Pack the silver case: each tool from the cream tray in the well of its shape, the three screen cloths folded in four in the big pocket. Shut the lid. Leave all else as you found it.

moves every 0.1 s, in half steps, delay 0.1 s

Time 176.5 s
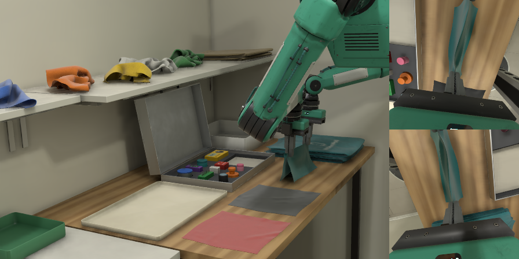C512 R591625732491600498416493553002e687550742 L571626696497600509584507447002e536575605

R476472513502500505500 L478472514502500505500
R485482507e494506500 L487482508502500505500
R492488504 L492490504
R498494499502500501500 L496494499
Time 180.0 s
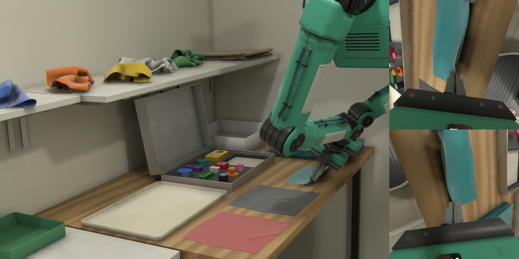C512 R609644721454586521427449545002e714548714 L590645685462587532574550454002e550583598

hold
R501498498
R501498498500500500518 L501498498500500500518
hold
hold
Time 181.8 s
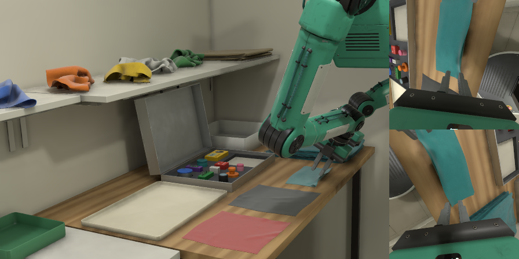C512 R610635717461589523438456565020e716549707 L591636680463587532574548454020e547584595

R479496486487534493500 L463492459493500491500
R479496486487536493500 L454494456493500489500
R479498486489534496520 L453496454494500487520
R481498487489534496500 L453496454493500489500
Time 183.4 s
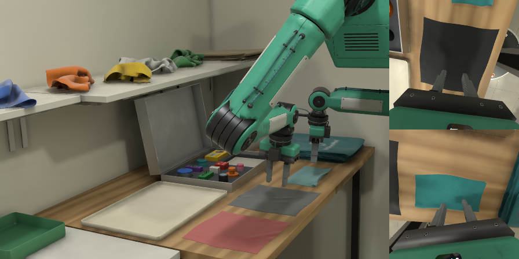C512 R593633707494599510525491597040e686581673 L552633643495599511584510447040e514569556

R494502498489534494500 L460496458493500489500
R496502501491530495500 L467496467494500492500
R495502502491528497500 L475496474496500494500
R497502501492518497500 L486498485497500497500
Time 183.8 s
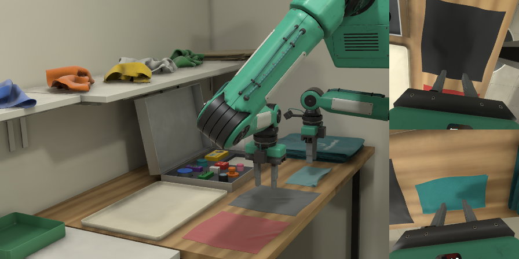C512 R591634707499600502549499587040e676586667 L543633635503600507585501447040e509562545

R502500501496510499500 L494498494499500497500
R502500501 L499498497
L501498498
hold
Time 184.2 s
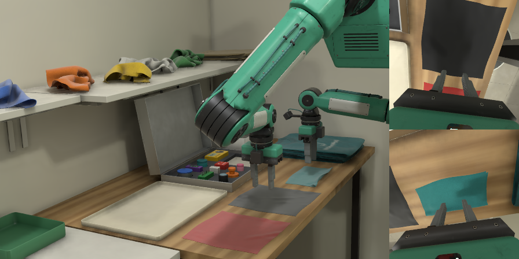C512 R591635707500600500553500585040e674586666 L542633634504600506585500447040e508561545

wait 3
R502500501 L502498501
hold
R502498501 L502498501
hold
hold
R503502499
R501508498
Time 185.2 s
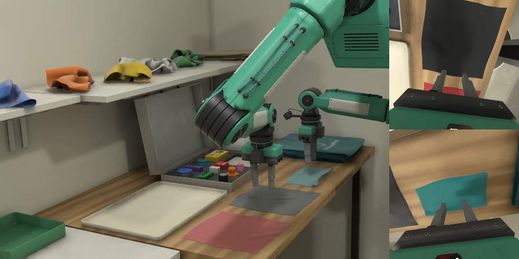C512 R591635708500600500553500585040e674586666 L542633634504600506585500447040e508561545

R499520497500498500500
R497530497500494500500
R497536497500494500500
R499536497500496500500
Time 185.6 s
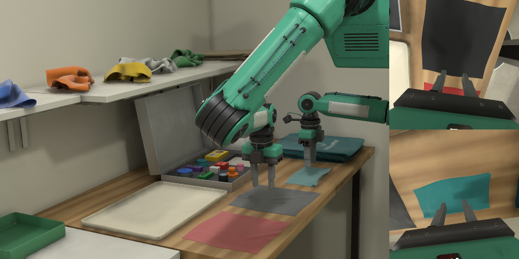C512 R590639707500600500551500586040e674586666 L542633634504600506585500447040e508561545

R501530498
R501520498
R500510500
R502506501
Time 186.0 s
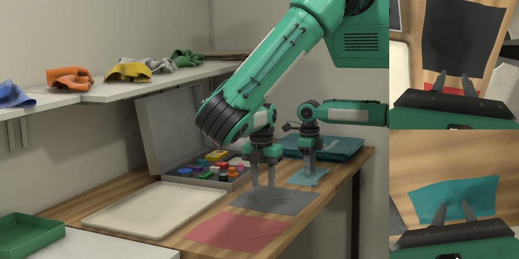C512 R589646707500600500549500587040e674586667 L542633634504600506585500447040e508561545

hold
hold
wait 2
R501502498
R501504498
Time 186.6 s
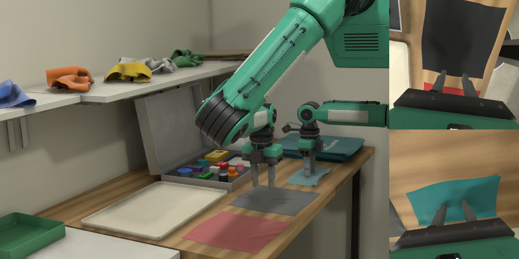C512 R590646707500600500549500587040e674586667 L542633634504600506585500447040e508561545

R500504500
R502504501
hold
R503502499500500500492
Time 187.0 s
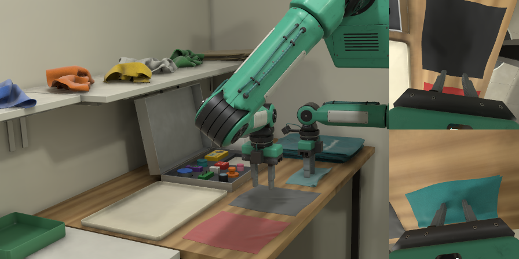C512 R589647707500600500549500587040e674586667 L542633634504600506585500447040e508561545

hold
R503504499
hold
R503504499500500500492
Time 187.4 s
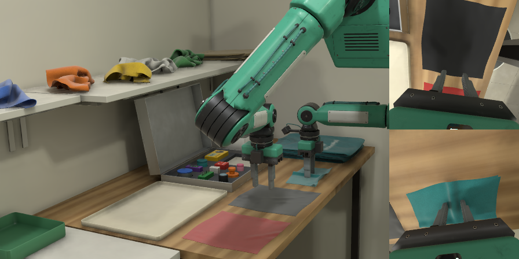C512 R589647707500600500549500587032e674586667 L542633634504600506585500447040e508561545

hold
hold
hold
R503502499498500499490
hold
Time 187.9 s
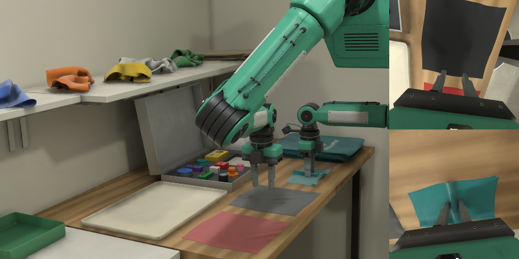C512 R589647707500600500549500587015e674586667 L542633634504600506585500447040e508561545

R503504499
hold
R503504499499500502493
R503504499500500500493
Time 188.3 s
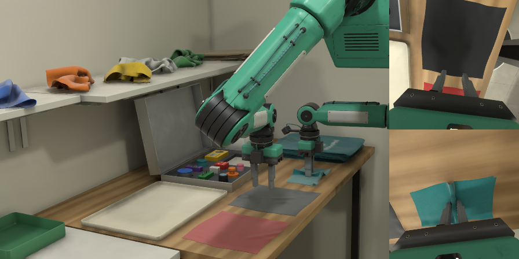C512 R589647707500600500549500587009e673586667 L542633634504600506585500447040e508561545

R503504499500500500500
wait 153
R502500501
hold
hold
hold
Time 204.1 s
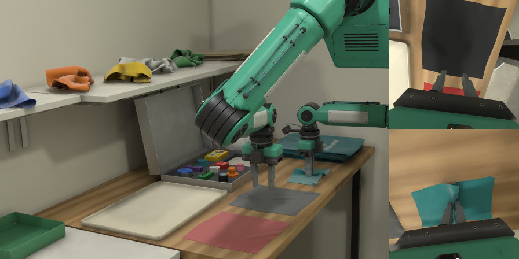C512 R590647707500600500550500587009e674586667 L542633634504600506585500447040e508561545

R501500498500500500504
hold
hold
R502500501500500500494
R502500501500500500494
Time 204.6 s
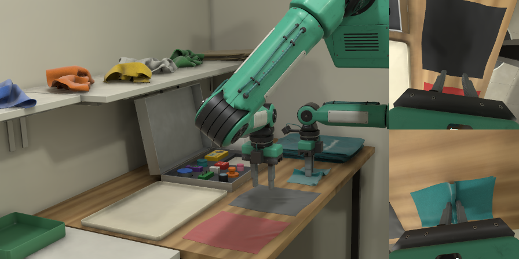C512 R589647707500600500550500587013e674586667 L542633634504600506585500447040e508561545

hold
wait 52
R501498498
R501492496
R503484499
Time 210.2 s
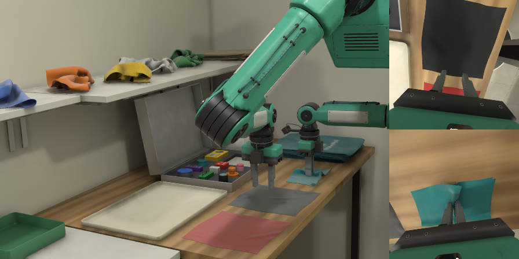C512 R589647707500600500549500587008e674586667 L542633634504600506585500447040e508561545

R503476499
R502474501
R500470500
R500466500
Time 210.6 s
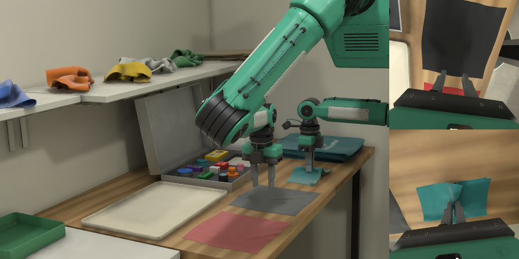C512 R590642707500600500550500587008e674586667 L542633634504600506585500447040e508561545

R503462499
R503456499
R502452501
R502452501
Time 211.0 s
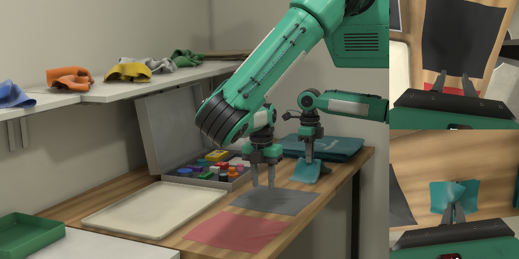C512 R590634707500600500550500587008e674586667 L542633634504600506585500447040e508561545

R501454498500498500500
R501454498
R502458501
R502462501
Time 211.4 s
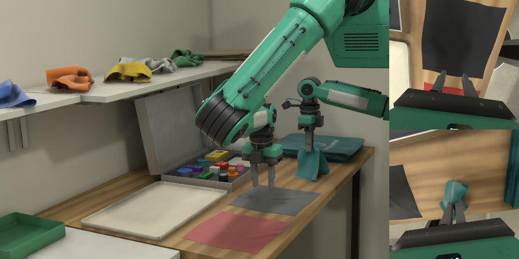C512 R590624707500600500549500587008e673587668 L542633634504600506585500447040e508561545

R503474499
R503486499
hold
R500498500
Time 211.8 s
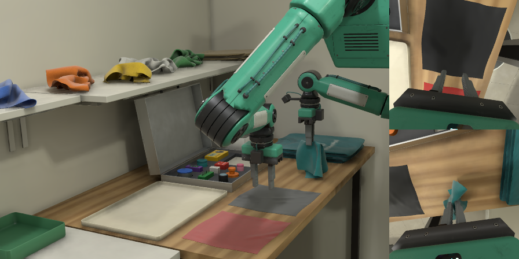C512 R590619707500600500549500587008e672587669 L542633634504600506585500447040e508561545

hold
hold
hold
hold
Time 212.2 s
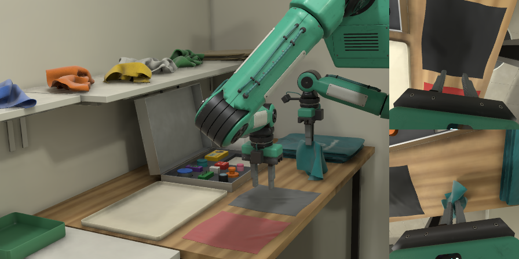C512 R590619707500600500549500587008e672587669 L542633634504600506585500447040e508561545

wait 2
R500498500
R495498502
R486496510
R478494515
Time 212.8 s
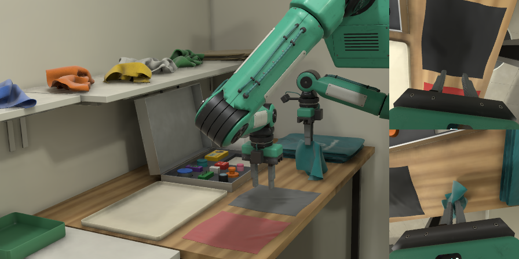C512 R588619708500600500549500587008e670588670 L542633634504600506585500447040e508561545

R469492521
R464490523
R464490523
R464490523
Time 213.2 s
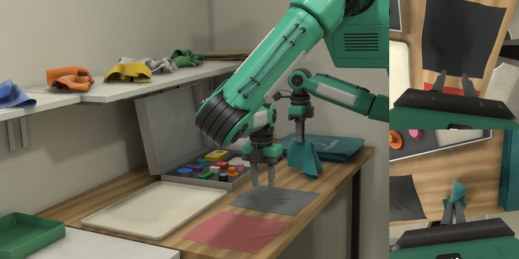C512 R580617713500600500549500587008e661590675 L542633634504600506585500447040e508561545

R464492523
R462494523
R462498525
R462500525
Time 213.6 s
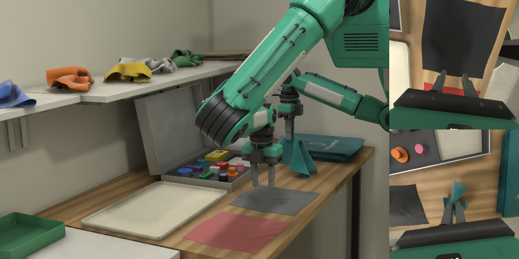C512 R573616718500600500549500587008e655591679 L542633634504600506585500447040e508561545

R464500523
R464500523
R467500522
R472500518
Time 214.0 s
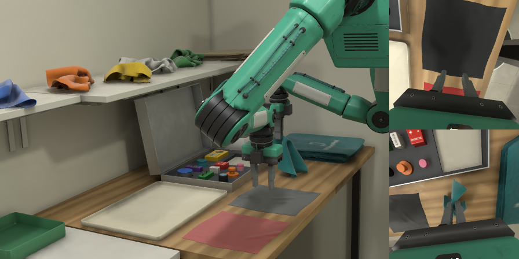C512 R564617723500600500549500587008e644592685 L542633634504600506585500447040e508561545

R481500510
R492498506
R499498502
hold
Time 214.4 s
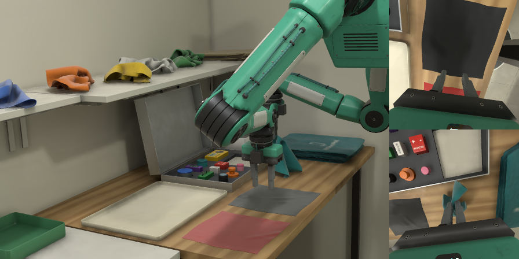C512 R561617725500600500549500587008e641592687 L542633634504600506585500447040e508561545

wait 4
R503496499501500503500
R503490499502500505500
R508478496506500508500
R512466496508500513500
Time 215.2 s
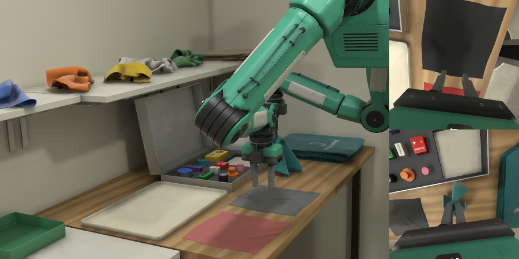C512 R561616725498600501549500587008e642592687 L542633634504600506585500447040e508561545

R515456495511502517500
R517454493510502519500
R520456490510500519500
R526466486510500514500
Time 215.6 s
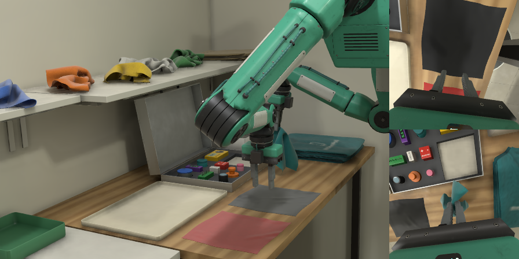C512 R564608724487599508550500587008e649592684 L542633634504600506585500447040e508561545

R533478480506500508500
R540486476502500505500
R544492473
R546496472e541492468
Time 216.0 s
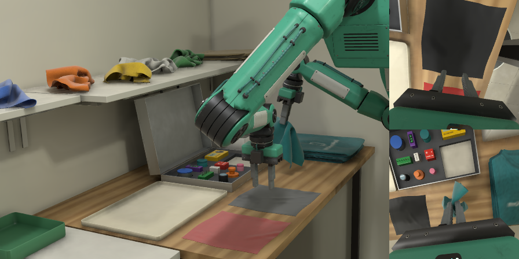C512 R570602720479597513550499587008e658591679 L542633634504600506585500447040e508561545

R547498470
R547498470499500497500
R547498470
R546500472499500497500
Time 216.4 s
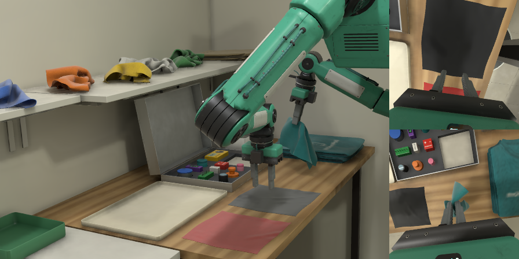C512 R581602713480597513550499587008e671588671 L542633634504600506585500447040e508561545

R543500475497500497500
R538500477
R525500483499500497500
R513500492
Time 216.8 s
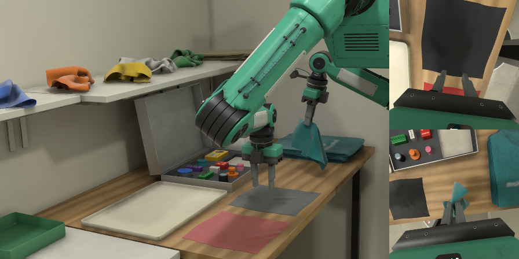C512 R590602708481598511550499587008e679585666 L542633634504600506585500447040e508561545

R506500496
hold
hold
hold
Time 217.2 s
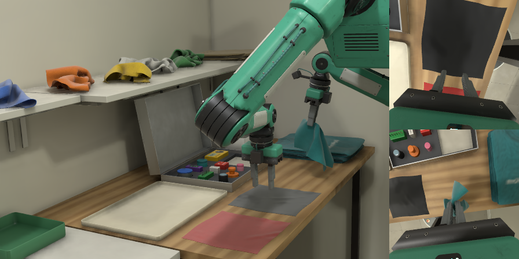C512 R591602707482598511550499587008e679584666 L542633634504600506585500447040e508561545

hold
hold
hold
hold
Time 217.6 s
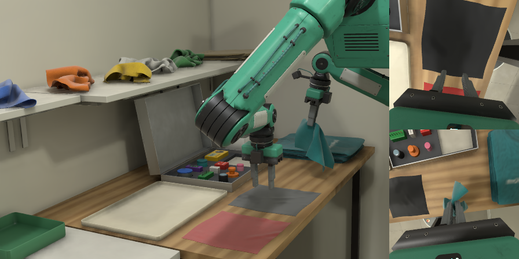C512 R591602707482598511550499587008e679584666 L542633634504600506585500447040e508561545

hold
hold
hold
hold
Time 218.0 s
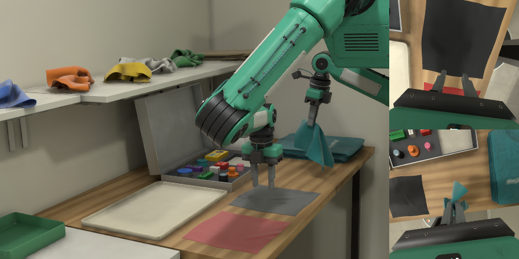C512 R591602707482598511550499587008e679584666 L542633634504600506585500447040e508561545

hold
hold
hold
hold
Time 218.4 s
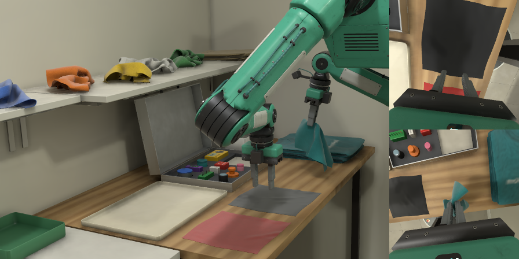C512 R591602707482598511550499587008e679584666 L542633634504600506585500447040e508561545

hold
hold
hold
hold
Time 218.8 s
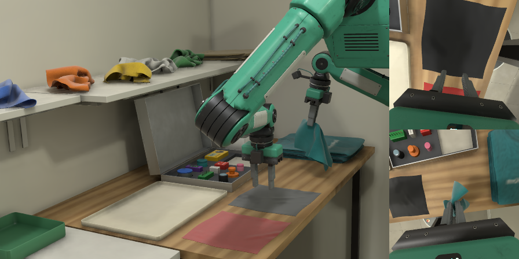C512 R591602707482598511550499587008e679584666 L542633634504600506585500447040e508561545

hold
hold
R502502501
R499508502499500497500
R497518503496500494500
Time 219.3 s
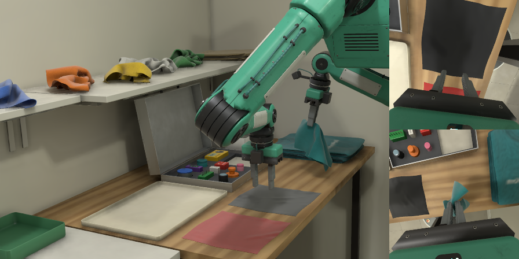C512 R591603708482598511550499587008e679584666 L542633634504600506585500447040e508561545

R494528504493500491500
R492538506491500488500
R492540506494500487500
R487538508493498489500
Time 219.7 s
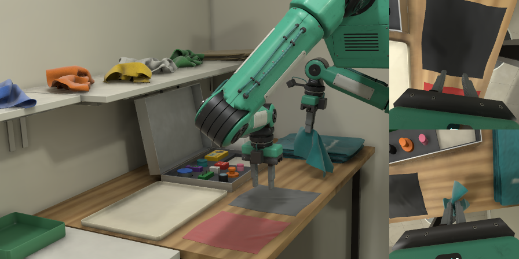C512 R589611709491599505550500587008e674587669 L542633634504600506585500447040e508561545

R483536511494500492500
R478532515496500494500
R476530515498500495500
R475530517498500495500
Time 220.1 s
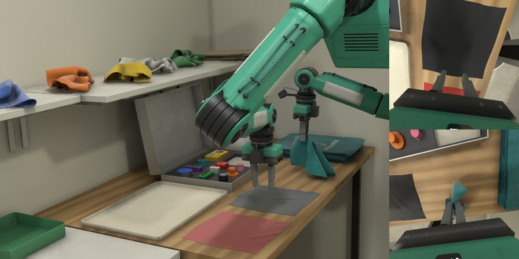C512 R584617711496600502549500587008e669588672 L542633634504600506585500447040e508561545

R475530517
R473528516499500497500
R472528518499500497500
R472528518499500497500
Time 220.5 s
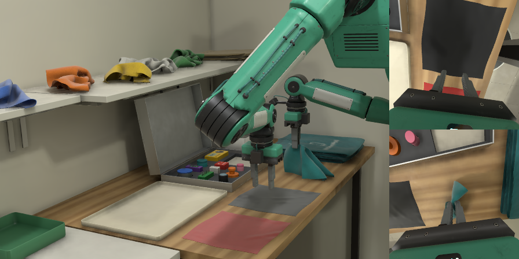C512 R578624715499600501549500587008e662590675 L542633634504600506585500447040e508561545

R472528518
R472528518
R472528518
R472528518
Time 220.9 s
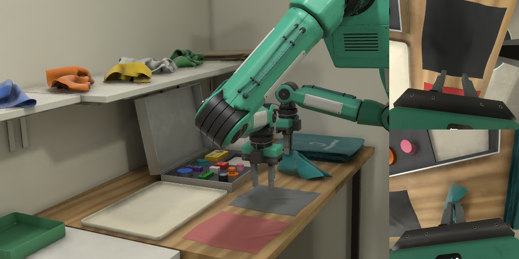C512 R572631719500600500549500587008e656591679 L542633634504600506585500447040e508561545

R472528518
R473524516
R478520514
R486514510
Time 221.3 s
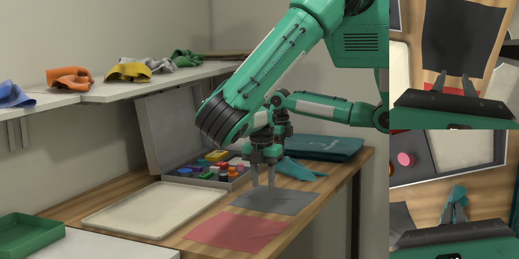C512 R566637723500600500549500587008e650592682 L542633634504600506585500447040e508561545

R494508506
R497502501
hold
hold
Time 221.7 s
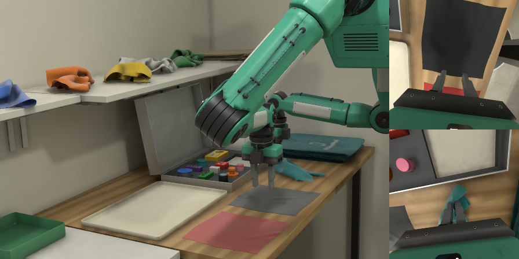C512 R564638724500600500549500587008e648592683 L542633634504600506585500447040e508561545

hold
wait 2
R502498501500500500520
hold
hold
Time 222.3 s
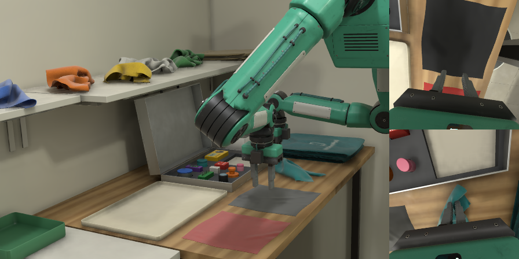C512 R564638724500600500549500587008e648592683 L542633634504600506585500447040e508561545

hold
R503498499
R503494499
R503486499
R500476500
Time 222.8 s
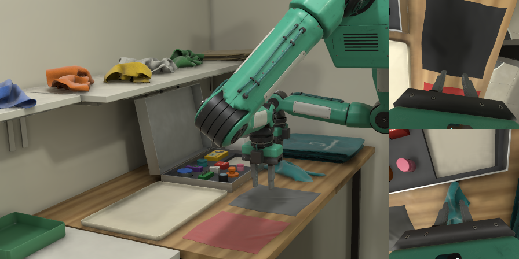C512 R564638724500600500549500587028e648592683 L542633634504600506585500447040e508561545

R503468499500498500500
R505466498500494500500
R512472496500488500500
R520482492499480502500
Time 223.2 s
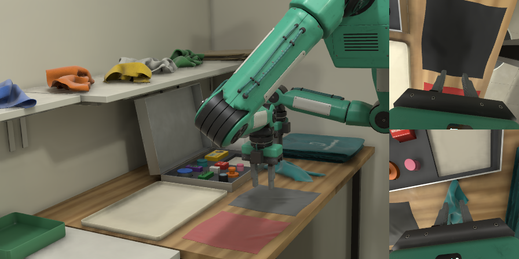C512 R564632724500600500548500588028e648592684 L542633634504600506585500447040e508561545

R527492490499472502500
R529498489499466502500
R532502488497464501500
R532502488500464500500
